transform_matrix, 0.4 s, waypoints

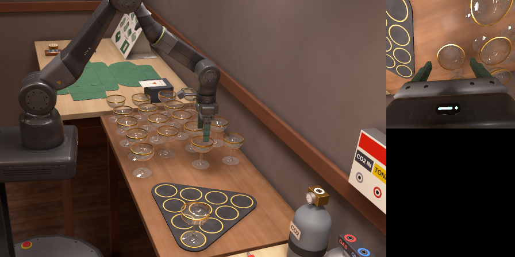R 620 -37 141, 0 0 -100, 0 100 0, 96. Base. Camera 288 -1489 908, 18 87 -45, 98 -17 6
matrix: -1.000 0.000 -0.001 0.620 0.000 1.000 -0.002 -0.037 0.001 -0.002 -1.000 0.141; gripper: 0.096
base: 0.000 0.000 0.000

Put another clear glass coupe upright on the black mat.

matrix: -1.000 0.000 -0.001 0.621 0.000 1.000 0.002 -0.035 0.001 0.002 -1.000 0.101
